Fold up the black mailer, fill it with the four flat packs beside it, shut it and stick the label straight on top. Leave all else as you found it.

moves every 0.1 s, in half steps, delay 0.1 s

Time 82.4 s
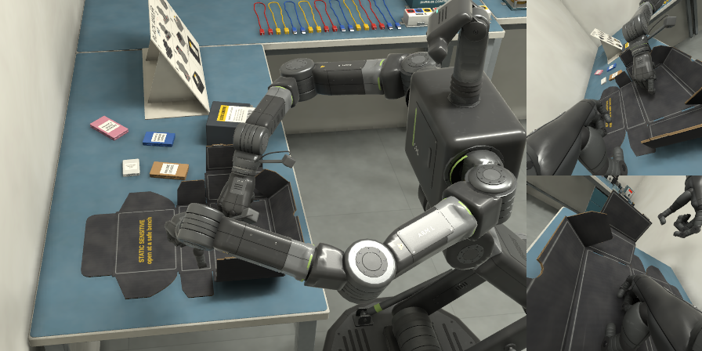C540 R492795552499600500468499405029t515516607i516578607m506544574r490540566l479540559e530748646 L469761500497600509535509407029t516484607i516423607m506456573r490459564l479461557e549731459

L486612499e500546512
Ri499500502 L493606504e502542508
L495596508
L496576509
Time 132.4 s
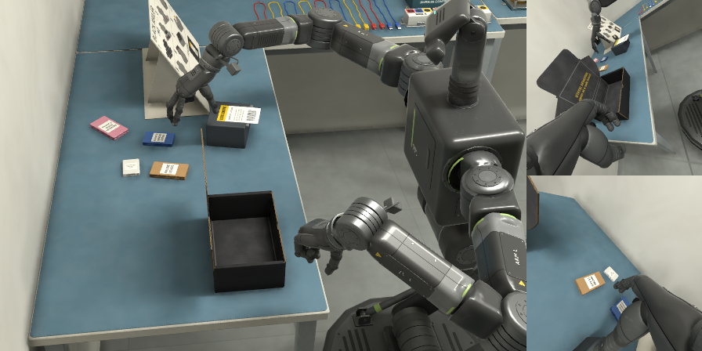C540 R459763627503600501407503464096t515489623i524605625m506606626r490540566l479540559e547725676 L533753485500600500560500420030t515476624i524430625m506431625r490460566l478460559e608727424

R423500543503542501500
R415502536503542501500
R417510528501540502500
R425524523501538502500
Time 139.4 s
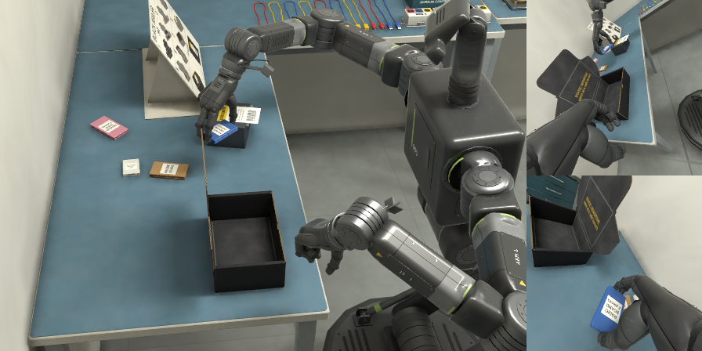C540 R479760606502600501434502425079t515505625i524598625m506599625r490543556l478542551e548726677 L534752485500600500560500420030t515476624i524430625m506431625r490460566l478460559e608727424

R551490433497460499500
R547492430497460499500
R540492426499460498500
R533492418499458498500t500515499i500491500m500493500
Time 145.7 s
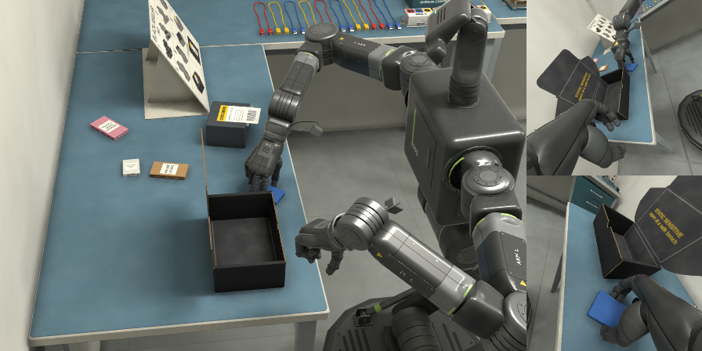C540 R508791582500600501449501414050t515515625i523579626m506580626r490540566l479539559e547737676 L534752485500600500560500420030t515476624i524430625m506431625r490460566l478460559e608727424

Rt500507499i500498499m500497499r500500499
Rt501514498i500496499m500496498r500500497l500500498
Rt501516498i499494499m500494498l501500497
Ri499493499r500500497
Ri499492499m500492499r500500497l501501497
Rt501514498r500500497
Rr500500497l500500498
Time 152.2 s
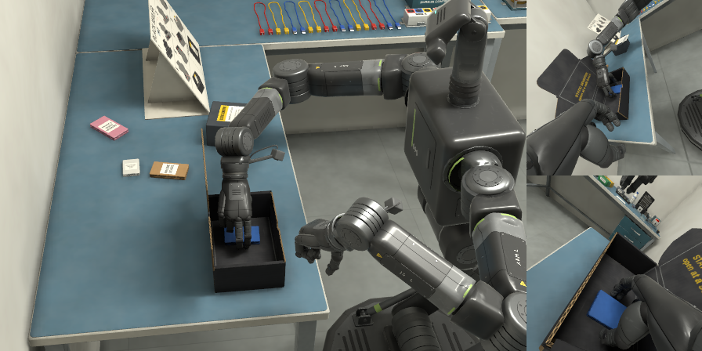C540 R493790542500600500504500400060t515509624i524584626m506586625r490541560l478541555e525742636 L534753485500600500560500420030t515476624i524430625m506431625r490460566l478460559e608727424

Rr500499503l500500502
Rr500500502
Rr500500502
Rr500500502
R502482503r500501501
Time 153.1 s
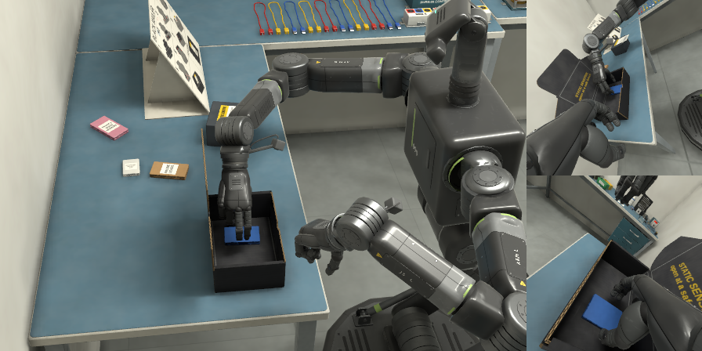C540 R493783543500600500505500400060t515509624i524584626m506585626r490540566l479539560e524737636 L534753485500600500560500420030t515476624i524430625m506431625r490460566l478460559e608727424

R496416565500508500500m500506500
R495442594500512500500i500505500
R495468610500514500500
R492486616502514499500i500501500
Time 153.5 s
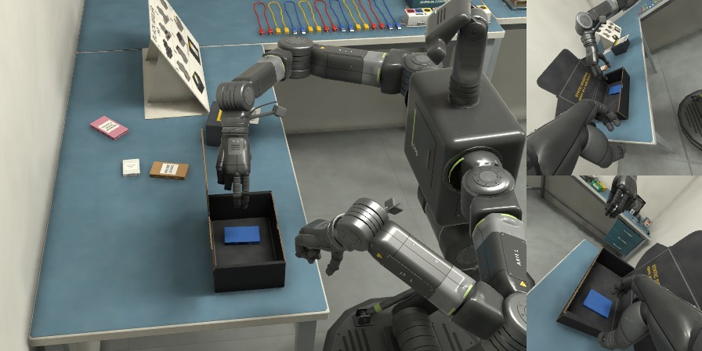C540 R492766557500600499499499400071t515504625i524590626m506590626r490540566l479539560e526730646 L534753485501600500560500420030t515476624i524430625m506431625r490460566l478460559e608727424

R492494616502514499500e545496585
R492496616500514500500e550496582
R493494618500514500500e552496576
R493494618502514499500e556500571
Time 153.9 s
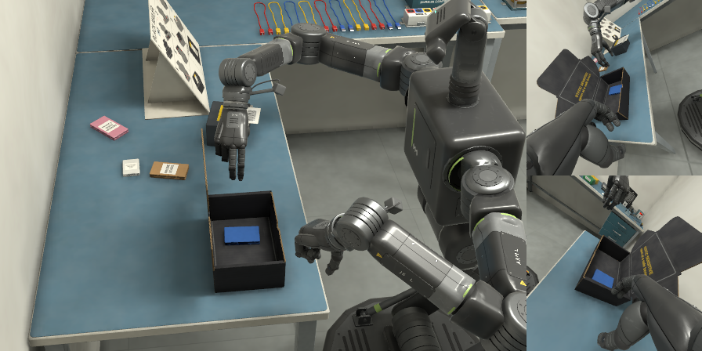C540 R490764580499600500489500401072t515503624i524590626m506590625r490540566l479539560e535729663 L534752485500600500560500420030t515476624i524430625m506431625r490460566l478460559e608727424

R493496618502514499500e556500564
R495494617500514500500e559498561
R495496617500516500500e558498554
R493494618502516499500e552498546
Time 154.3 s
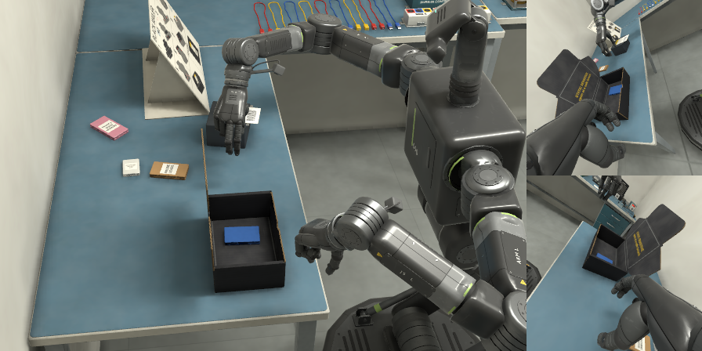C540 R489764603500600500479500402072t515503624i524590626m506590625r490540566l479539560e547729676 L534753485500600500560500420030t515476624i524430625m506431625r490460566l478460559e608727424

R492494616502514499500e551498540
R492494609500512500500e548496534
R493496595500512500500
R495496575502510499500
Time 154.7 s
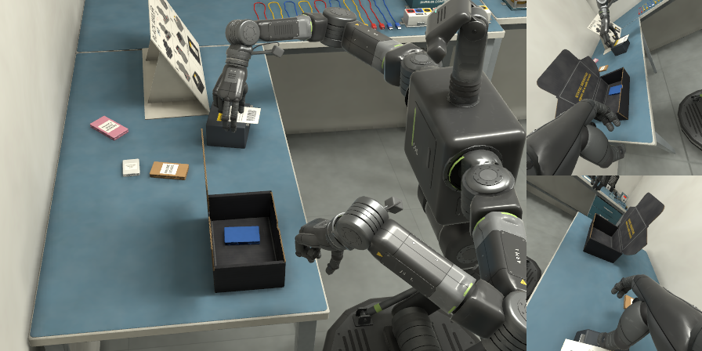C540 R487763626500600500469500405072t515503624i524590626m506590625r490540566l479539560e557728685 L534752485500600500560500420030t515476624i524430625m506431625r490460566l478460559e608727424

R496498556502508499500
R498498536
hold
hold
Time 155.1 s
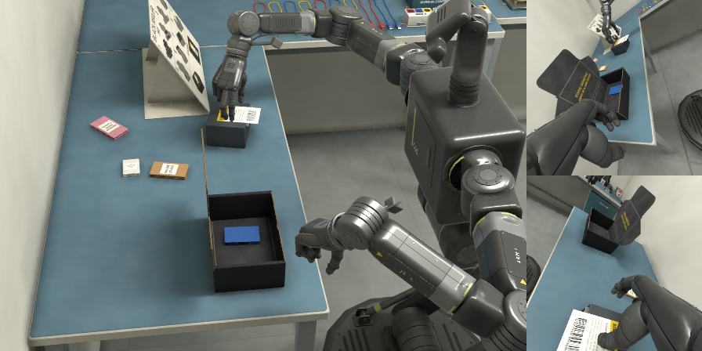C540 R486763635500600500465500406072t515503624i524590626m506590625r490540566l479539560e562728687 L534752485500600500560500420030t515476624i524430625m506431625r490460566l478460559e608727424

hold
hold
hold
R501498497
hold
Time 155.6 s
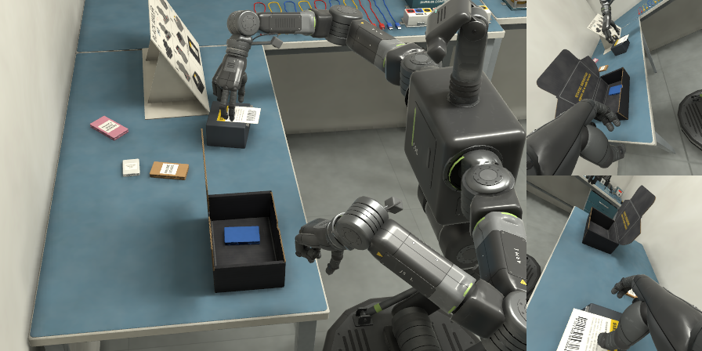C540 R486763636500600501465501406072t515503624i524590626m506590625r490540566l479539560e562728688 L534752485500600500560500420030t515476624i524430625m506431625r490460566l478460559e608727424

R501498497
hold
hold
hold
B503499504
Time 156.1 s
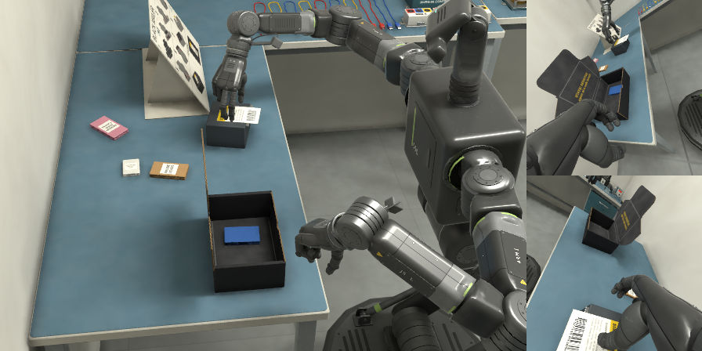C540 R486763635500600501465501406072t515503624i524590626m506590625r490540566l479539560e562728687 L534752485500600500560500420030t515476624i524430625m506431625r490460566l478460559e608727424

B511495516
B523489534
B534484549
R488506503 B541481558
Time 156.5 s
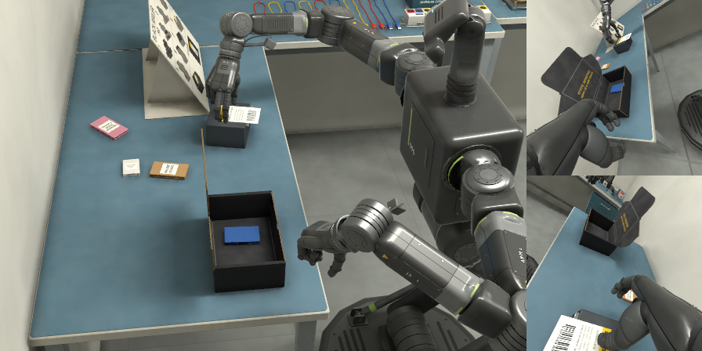C540 R482762632499600501468500405072t515503624i524590626m506590625r490540566l479539560e550728686 L535752483500600500562500422030t515476624i524430625m506431625r490460566l478460559e610727426

B542481559
B537484553
B529488542
B516493525
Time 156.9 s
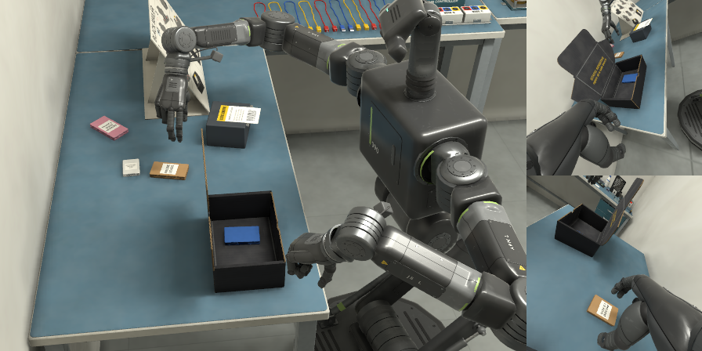C540 R449764611501600500487500401072t515503624i524590626m506590625r490540566l479539560e512728678 L528753475501600500576499435030t515476624i524430625m506431625r490460566l478460559e615727431

hold
hold
hold
hold
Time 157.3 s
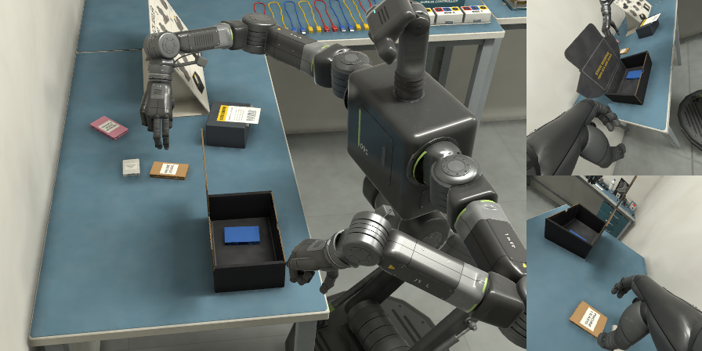C540 R444762605500600501491501400072t515503624i524590626m506590625r490540566l479539560e503728675 L530752472500600500579500438030t515476624i524430625m506431625r490460566l478460559e617726433

hold
hold
hold
hold
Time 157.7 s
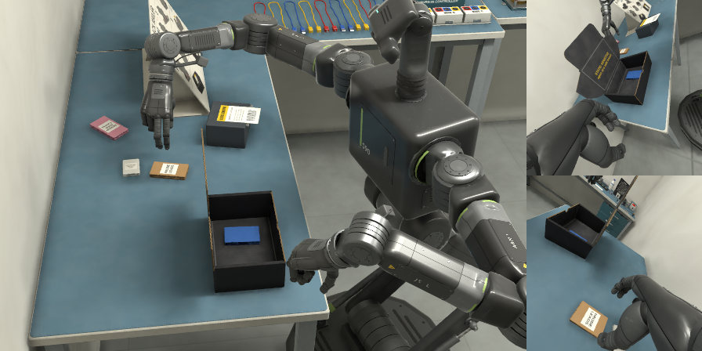C540 R444763604500600501491501400072t515503624i524590626m506590625r490540566l479539560e503728674 L529753472501600500579499438030t515476624i524430625m506431625r490460566l478460559e617727433

R505518501
R504538502
R504554502
R503556501
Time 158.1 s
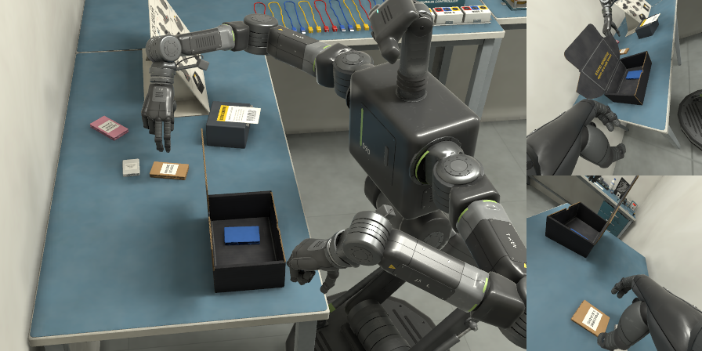C540 R444766605500600501491501400072t515503624i524590626m506590625r490540566l479539560e503729675 L529752472500600500579500438030t515476624i524430625m506431625r490460566l478460559e617727433

R503550501
R504534502
R503516501
hold
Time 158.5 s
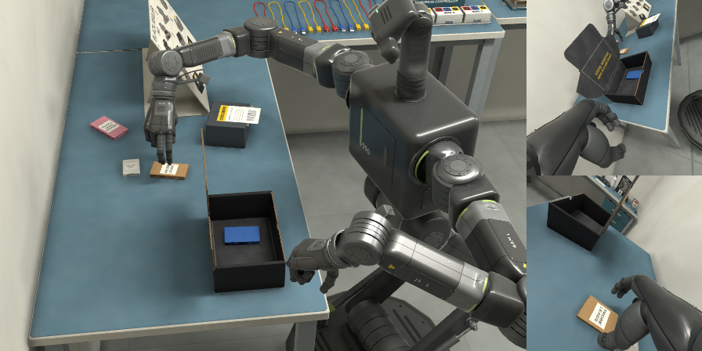C540 R444776605500600501491501400072t515503624i524590626m506590625r490540566l479539560e504732676 L529752472501600500579500438030t515476624i524430625m506431625r490460566l478460559e617727433

R500498500
hold
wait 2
R498518497500504500500
R494536494
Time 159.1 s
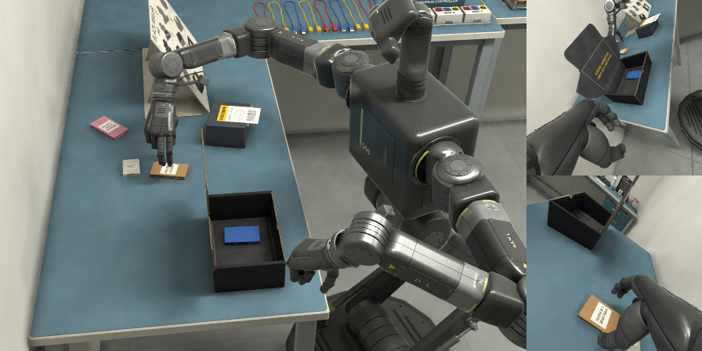C540 R444777605500600501491501400072t515503624i524590626m506590625r490540566l479539560e504732676 L529752472500600500579500438030t515476624i524430625m506431625r490460566l478460559e617727433

R495552496
R496554498
R499546498
R502532499
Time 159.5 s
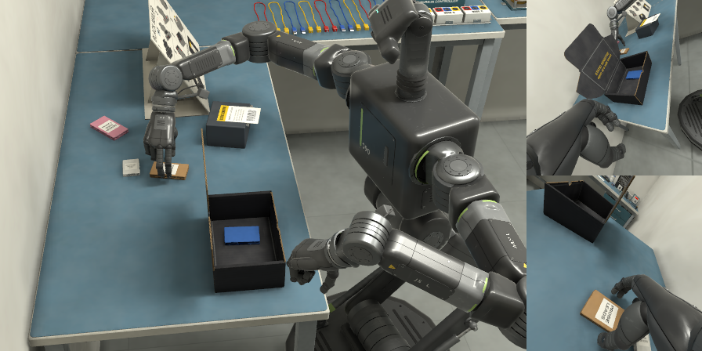C540 R443786604500600501489501401072t515503624i524590626m506590625r490540566l479539560e504735675 L529752472500600500579500438030t515476624i524430625m506431625r490460566l478460559e617727433

R503516501
hold
hold
Rt500502500i500498500m500497500
Rt500505500i500496500m500495500
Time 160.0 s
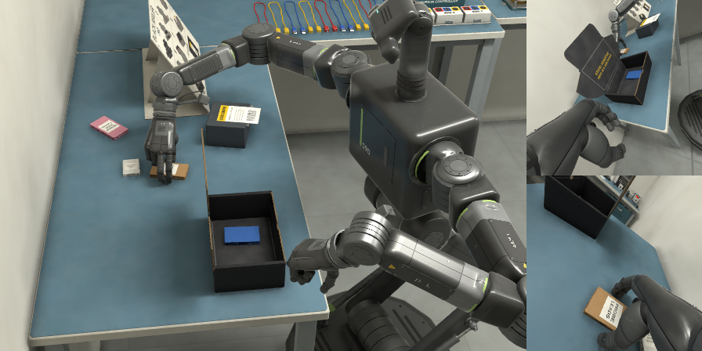C540 R443791604500600501489501401072t515503624i524590626m506590625r490540566l479539560e504736675 L529752472500600500579500438030t515476624i524430625m506431625r490460566l478460559e617727433

hold
Rt500504500i500496500m500495500
Rt500504500i500496500m500495500
Rt500504500i500496500m500495500
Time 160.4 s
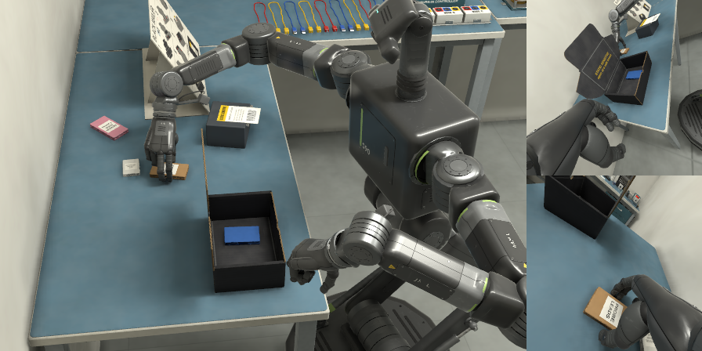C540 R443791604500600501489501401063t515508624i524586626m506585626r490540566l479539560e504736675 L529752472500600500579500438030t515476624i524430625m506431625r490460566l478460559e617727433

Rt500504500i500496500m500495500
Rt500504500i500495500m500495500
Rt500504500i500495500m500495500
Rt500499500i500495500m500499500
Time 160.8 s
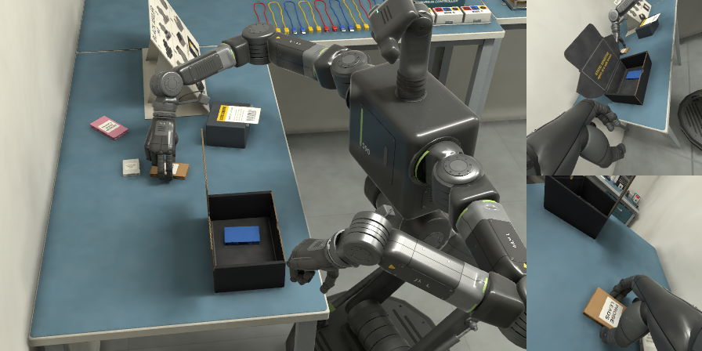C540 R443791604500600501489501401053t515512625i524580626m506579626r490540566l479539560e504736675 L529752472500600500579500438030t515476624i524430625m506431625r490460566l478460559e617727433

Ri500495500
Rt500505500i500498500m500497499l500500499
Rt501513499i499497499m500494498r500500498l500500498
Rt501518498i499495499m500492498r500500497l501500497
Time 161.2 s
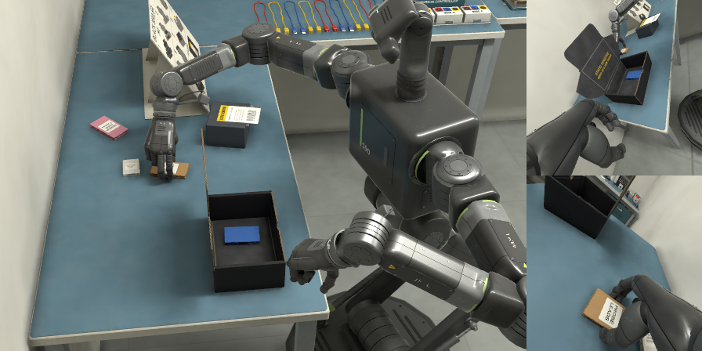C540 R443791604500600501489501401051t515511625i524577626m506578625r490540566l479539559e504736675 L529752472500600500579500438030t515476624i524430625m506431625r490460566l478460559e617727433

Rt501516498
Rt500516498i500492499m500492498r500500497l501501497
Rr500500497
Rl500500498
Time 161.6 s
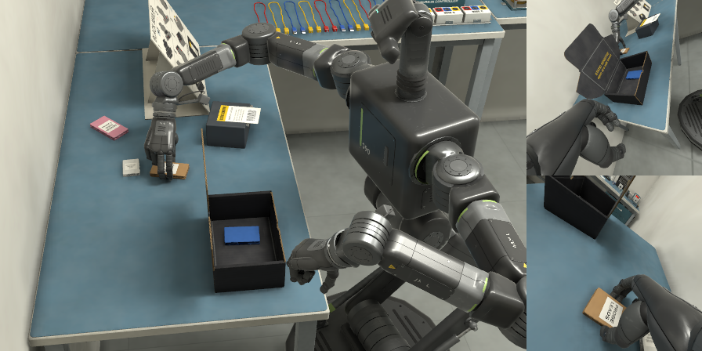C540 R443791604500600501489501401049t515514624i524578625m506577625r490540562l479539556e504736675 L529752472500600500579500438030t515476624i524430625m506431625r490460566l478460559e617727433

Rt501515498i499493499r500500497l500500498
hold
R500484500r500501497l500501498
R500458500
R502426499e500474504
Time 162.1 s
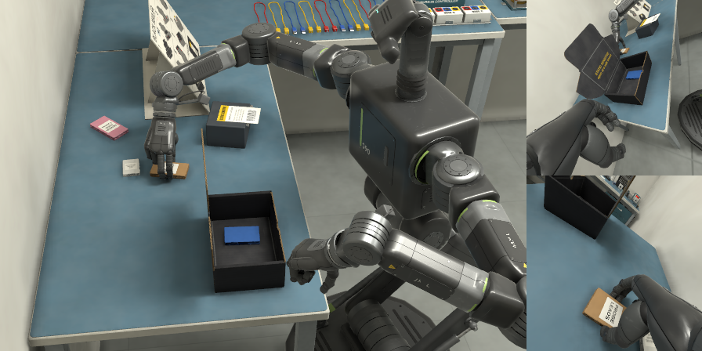C540 R443790604500600501489501401049t515514624i524577625m506577625r490540559l479540553e504736675 L529752472501600500579500438030t515476624i524430625m506431625r490460566l478460559e617727433

R505400501r499501499l500501498e500466504
R520394507
R541398515
R570426517r500501499
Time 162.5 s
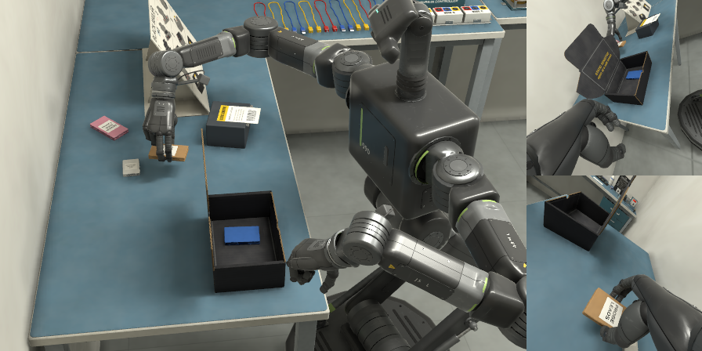C540 R444776604500600501489501401049t515514624i524577625m506577625r490541557l478541552e504730676 L529752472500600500579500438030t515476624i524430625m506431625r490460566l478460559e617726433

R593454512500498500500
R606478495500496500500
R607486469500494500500
R601486447499492498500
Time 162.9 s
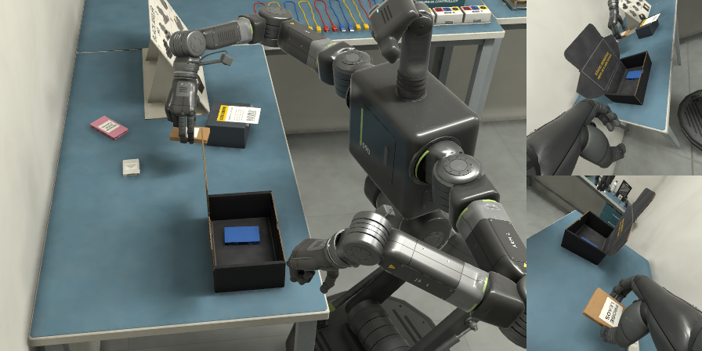C540 R461762606499600501490501400049t515514624i524577625m506577625r490542556l478541551e514727684 L529752472501600500579500438030t515476624i524430625m506431625r490460566l478460559e617726433

R596486434499492498500
R590486428499494498500
R586486426499494498500
R577484418499494498500e454494465
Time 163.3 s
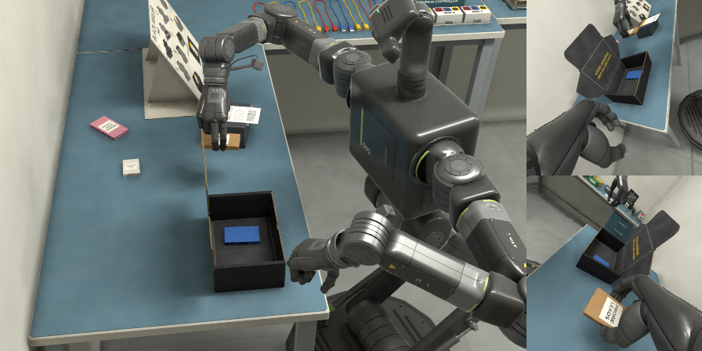C540 R481760594499600501495500400049t515514624i524577625m506577625r490542556l478541551e515726685 L529752472500600500579500438030t515476624i524430625m506431625r490460566l478460559e617726433

R565486409499494498500
R548486404
R530490408500496500500
R514492425
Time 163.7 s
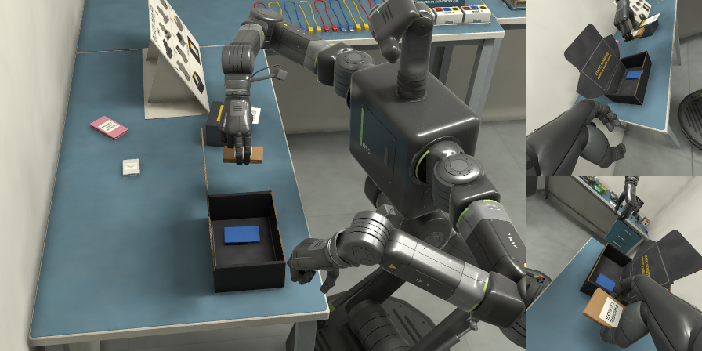C540 R494757577500600500499500400049t515514624i524577625m506577625r490542556l478541551e504726676 L529752472500600500579500438030t515476624i524430625m506431625r490460566l478460559e617726433

R506494443
R503496466
hold
R501498497
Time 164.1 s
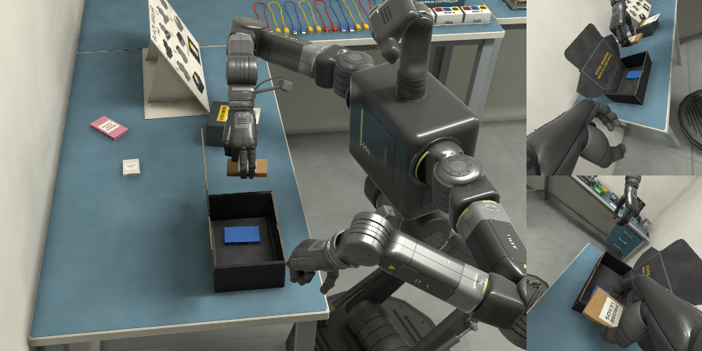C540 R496756564500600501500501400049t515514624i524577625m506577625r490542556l478541551e494726664 L529752472500600500579500438030t515476624i524430625m506431625r490460566l478460559e617726433

hold
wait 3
R500498504
hold
hold
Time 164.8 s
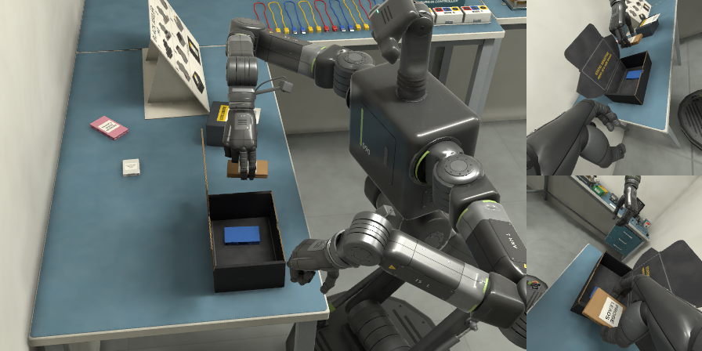C540 R496756564500600500500500400049t515514624i524577625m506577625r490542556l478541551e494726664 L529752472500600500579500438030t515476624i524430625m506431625r490460566l478460559e617726433

hold
R499506475500498500500
R499512447
R500518417500496500500e454500418
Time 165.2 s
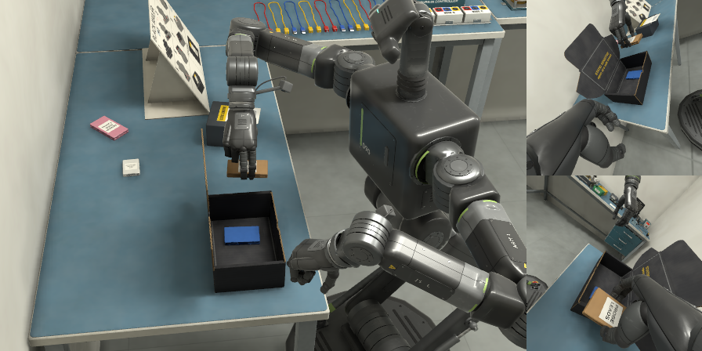C540 R496756563500600500500500400049t515514624i524577625m506577625r490542556l478541551e493726663 L529752472500600500579500438030t515476624i524430625m506431625r490460566l478460559e617726433

R499522401
R499524392498498501500
R501524391498498501500
R502530392498496501500
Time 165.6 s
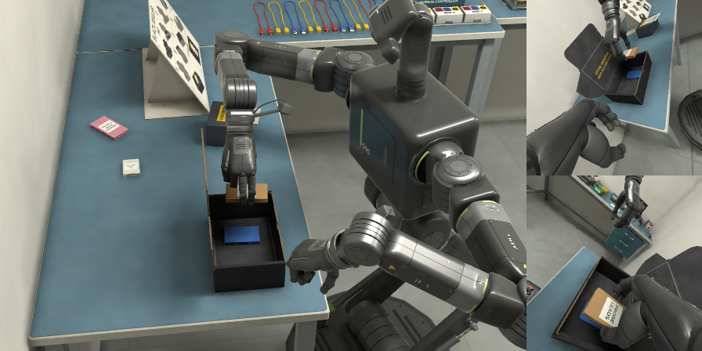C540 R496761544500600501502501400049t515514624i524577625m506577625r490542556l478541551e484727644 L529753472501600500579500438030t515476624i524430625m506431625r490460566l478460559e617727433

R500540402
R502566432
R499588463e500542468
R499594491
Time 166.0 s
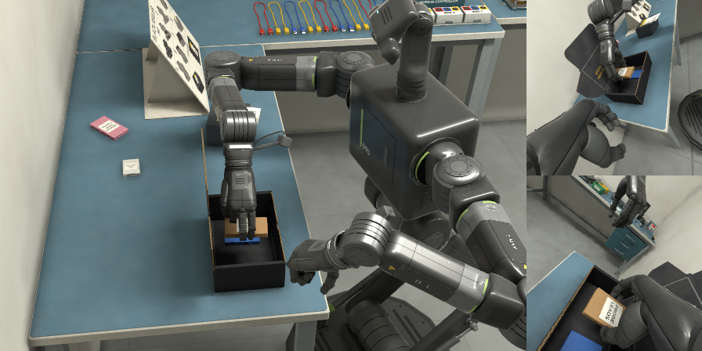C540 R496768526500600500504501400049t515514624i524577625m506577625r490542556l478541551e480732625 L529753471500600500579500438030t515476624i524430625m506431625r490460566l478460559e617727433

R500582500
R502564503
R501544502t502512499i500495500m499494499r500501500
R501524502t501504500i500498500m500498500
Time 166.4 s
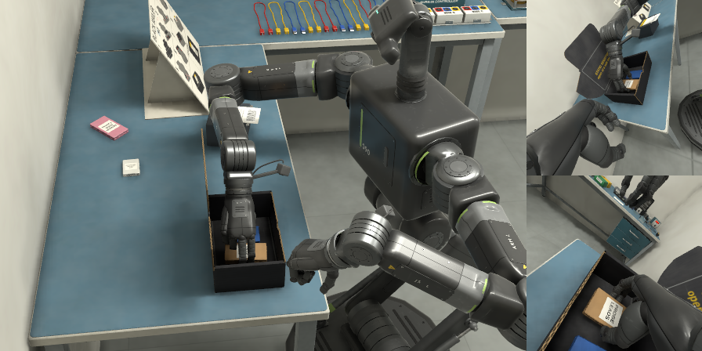C540 R496787523500600500504500400049t515514624i524577625m506577625r490542556l478541551e481740624 L529752472500600500579500438030t515476624i524430625m506431625r490460566l478460559e616727433

Rt500499500i500501500m500501500r500499500
Rt499499500i500501500r500499500
Rt499498500i500502500m500502500
Rt499498500i500502500m500502500
Rt500495500i500506500m500507500r500500501l500499501
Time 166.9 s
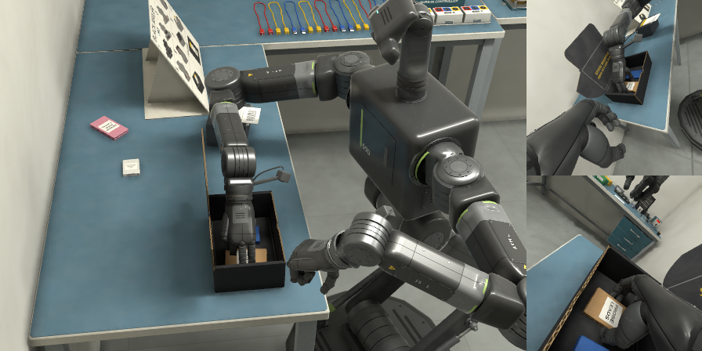C540 R496790523499600500504500400053t515511625i524580626m506579625r490541556l478541551e481742625 L529753472500600500579500438030t515476624i524430625m506431625r490460566l478460559e617727433

Ri500506500r500499502l501498503
Rt500497500r500499506l500498505
Rm500502500r500499505
Rl500500502
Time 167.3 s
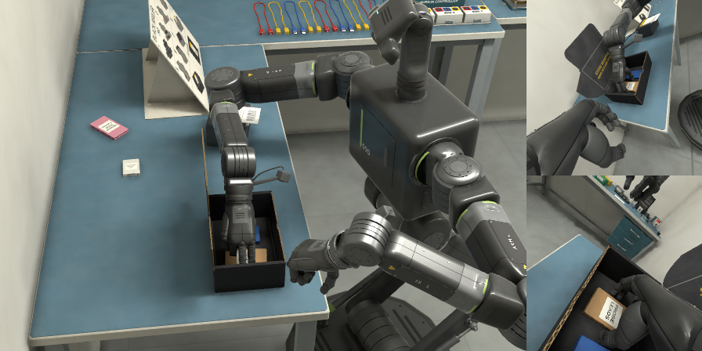C540 R496790523499600500504500400063t515507625i524585626m506585625r490541559l479539553e481742625 L529753472500600500579500438030t515476624i524430625m506431625r490460566l478460559e617727433

Rr500500502l500501503
Rr500500502
Rt500501500r500500502
Rr500500502l501500502
Rr500500502
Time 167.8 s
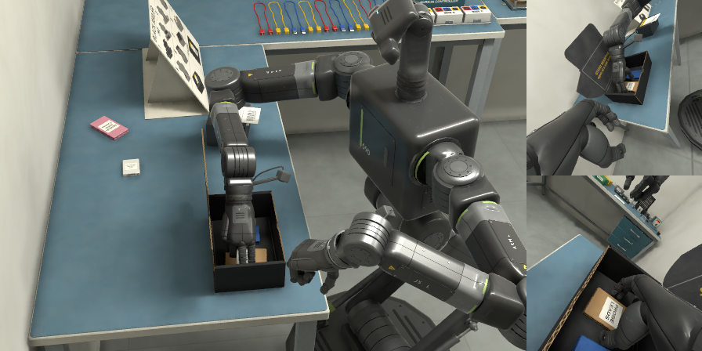C540 R496790523499600500504500400064t515507625i524586626m506586625r490540564l478540558e481742625 L529753472500600500579500438030t515476624i524430625m506431625r490460566l478460559e617727433

R501484502
R501456502l500499501
R502422503
R502398508e493442500
R504384519500502500500t500494500i500506500m500506500e495434508
